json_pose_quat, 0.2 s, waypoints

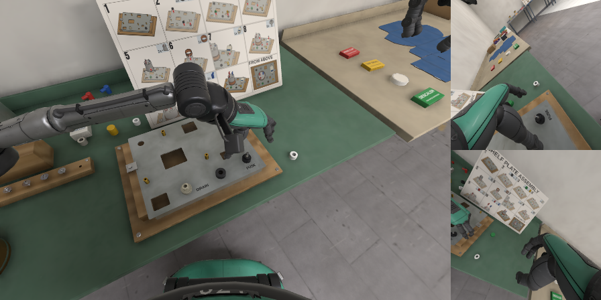R 436 -324 339, -1 -3 -100, 94 34 -2, 36, tips 15 21 125, 24 72 125, 7 72 125, -10 40 66, -21 39 59. L 412 -73 100, 3 -5 -100, -41 91 -6, 96, tips 15 12 123, 24 -103 125, 6 -106 125, -10 -40 66, -21 -39 59. Base. Head -2 47. Camera 138 -3 471, 57 -2 -82, -4 -100 0
{"right": {"position": [0.436, -0.324, 0.339], "rotation": [0.005, 0.575, 0.818, -0.016], "gripper": 0.036, "thumb": [0.015, 0.021, 0.125], "index": [0.024, 0.072, 0.125], "middle": [0.007, 0.072, 0.125], "ring": [-0.010, 0.040, 0.066], "little": [-0.021, 0.039, 0.059]}, "left": {"position": [0.412, -0.073, 0.100], "rotation": [0.009, -0.211, 0.977, -0.028], "gripper": 0.096, "thumb": [0.015, 0.012, 0.123], "index": [0.024, -0.103, 0.125], "middle": [0.006, -0.106, 0.125], "ring": [-0.010, -0.040, 0.066], "little": [-0.021, -0.039, 0.059]}, "base": [0.000, 0.000, 0.000], "head": [-0.036, 0.818]}

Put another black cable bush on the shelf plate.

{"left": {"position": [0.411, -0.062, 0.103], "rotation": [0.005, -0.215, 0.976, -0.026], "gripper": 0.089, "thumb": [0.015, 0.004, 0.124], "index": [0.024, -0.096, 0.125], "middle": [0.006, -0.095, 0.125]}}
